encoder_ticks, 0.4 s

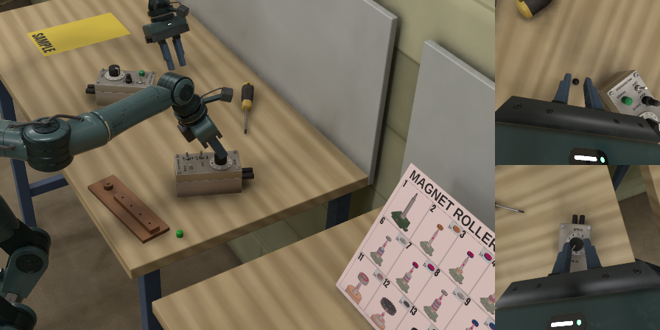R joints 89 16 -91 61 -101 63 25, 667 -59 116, 42 18 -89, 39 -92 0, 25. L joints 67 62 -67 78 -82 70 -43, 554 363 75, 27 -38 -88, -81 -59 0, 25. Torso joints 398. Base. Camera 674 -1520 1247, 3 78 -63, 100 -2 2
3064,2231,1011,2743,901,2765,2328,25,2814,2756,1290,2941,1114,2844,1557,25,398,0,0,2048

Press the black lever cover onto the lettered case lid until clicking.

3103,2392,979,2948,884,2800,2465,25,2788,2750,1284,2930,1112,2814,1542,25,399,0,0,2048
